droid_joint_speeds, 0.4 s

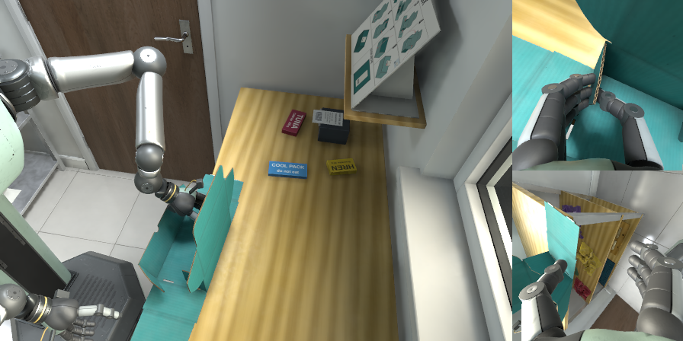R joints 78 61 -120 139 -17 -58 -82, 430 -157 831, 61 22 -76, -67 -37 -64, 95, tips 0 -57 145, 23 56 147, 0 56 147, -23 56 147. L joints 89 43 -117 115 -51 -57 -96, 592 222 841, 71 12 -70, 33 -93 16, 0, tips 0 1 141, 23 -10 144, 0 -15 146, -23 -19 146. Torso joints 707. Base. Camera 888 -352 1810, -17 63 -76, 96 27 1

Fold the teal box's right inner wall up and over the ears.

[-0.55, -0.13, -0.22, -0.36, 1.55, 0.06, -1.39, 0.24, 0.000, 0.000, 0.000, 0.000, 0.000, 0.000, 0.000, 0.000, 0.000, 0.000, 0.000, 0.000, 0.00, 0.00, -0.01, 0.00, 0.01, 0.00, -0.01, 1.00, 0.000, 0.000, 0.000, 0.000, 0.000, 0.000, 0.000, 0.000, 0.000, 0.000, 0.000, 0.000, 0.003, 0.000, 0.000, 0.000]
